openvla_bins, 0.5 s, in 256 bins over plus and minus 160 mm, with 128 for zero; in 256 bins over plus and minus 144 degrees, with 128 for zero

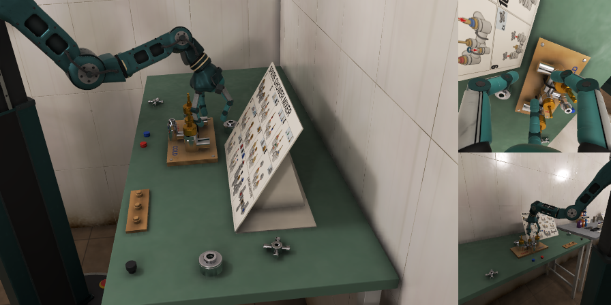R -58 -107 1346, 4 86 50, -99 -2 11, 64, tips 0 -40 153, 35 20 153, -34 20 153. Base. Camera 1544, -5 -86 -50

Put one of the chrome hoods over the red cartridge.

128 128 129 128 128 128 110 128 128 128 128 128 128 128 128 128 189 133 137
